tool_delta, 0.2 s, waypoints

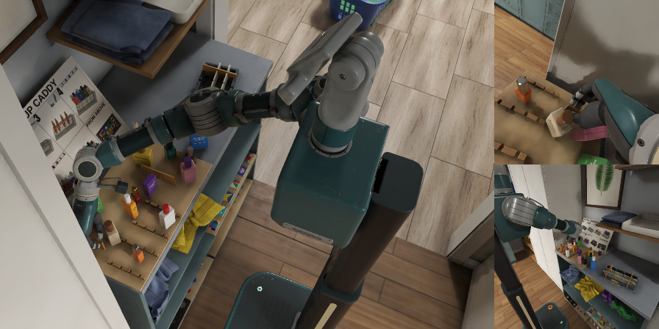R -319 1266 560, 16 98 -7, -39 0 -92, 10, tips 15 34 125, 24 60 125, 7 58 126, -10 41 66, -21 39 60. Base. Camera 1321, 5 84 54, 100 -6 0

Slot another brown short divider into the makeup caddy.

R500500500500500500491t500505500i499495500m500494499r500501499l500500500 B500500500
